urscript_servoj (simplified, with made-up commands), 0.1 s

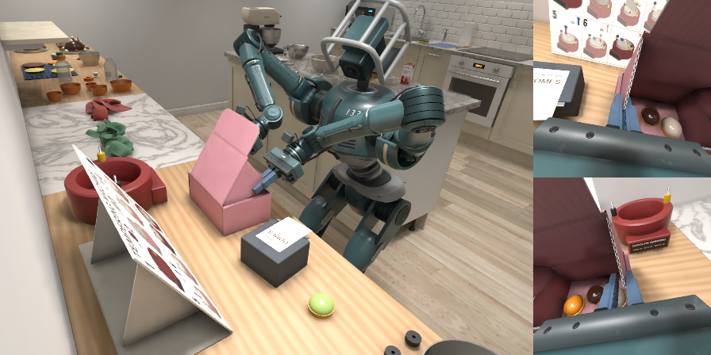R joints 134 20 -130 125 -133 66 121, 511 -78 997, 88 1 -48, 1 -100 0, 14. L joints 131 29 -129 129 -138 67 115, 509 113 994, 88 -1 -48, -2 -100 0, 3. Torso joints 298. Base. Camera 950 776 1476, -51 -71 -49, -83 56 4
right: servoj([2.3392, 0.3406, -2.2618, 2.1840, -2.3242, 1.1542, 2.1091])
right: rq_move(223)
left: servoj([2.2928, 0.5139, -2.2483, 2.2499, -2.4073, 1.1760, 2.0143])
left: rq_move(249)
set_torso([0.298])
set_base([0.000, 0.000, 0.0000])

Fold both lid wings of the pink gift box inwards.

right: servoj([2.3395, 0.3402, -2.2613, 2.1816, -2.3213, 1.1529, 2.1065])
left: servoj([2.2908, 0.5194, -2.2510, 2.2452, -2.4060, 1.1595, 2.0047])
left: rq_move(248)
